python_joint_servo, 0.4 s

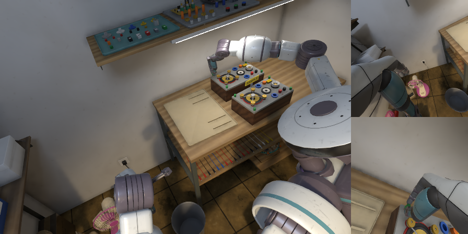R joints 145 55 -106 82 69 -70 59, 916 -459 151, 0 0 -100, 88 -47 0, 1, tips 21 43 153, 24 72 155, 9 56 79. L joints 38 82 41 129 88 -98 33, 513 456 292, 0 0 -100, -100 0 0, 119, tips 21 14 152, 30 -130 154, 6 -130 154. Torso joints 271. Base. Camera 130 503 944, 59 -42 -69, -69 -71 -16
right.servo_j([2.525, 0.961, -1.846, 1.434, 1.208, -1.215, 1.038])
right.gripper.move(0.001)
right.move_thumb(0.021, 0.043, 0.153)
right.move_index(0.024, 0.072, 0.155)
right.move_middle(0.009, 0.056, 0.079)
left.servo_j([0.660, 1.424, 0.723, 2.249, 1.536, -1.718, 0.584])
left.gripper.move(0.119)
left.move_thumb(0.021, 0.014, 0.152)
left.move_index(0.030, -0.130, 0.154)
left.move_middle(0.006, -0.130, 0.154)
torso.move(0.271)
base.move(0.000, 0.000, 0.000)

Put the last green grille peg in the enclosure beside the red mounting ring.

right.servo_j([2.519, 0.961, -1.846, 1.436, 1.204, -1.211, 1.042])
right.gripper.move(0.000)
right.move_thumb(0.024, 0.056, 0.149)
right.move_index(0.026, 0.060, 0.151)
